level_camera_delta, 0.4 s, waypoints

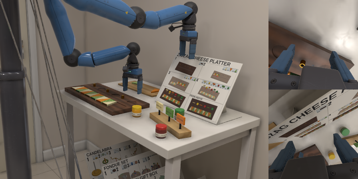R 272 248 1598, 0 100 0, 30 0 -95, 94. L 0 460 1675, 0 100 0, 81 0 -59, 85. Base. Camera 520, 1 26 96, 100 -2 0

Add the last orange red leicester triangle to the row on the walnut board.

R500500500 L566496574500590499500 B500500500
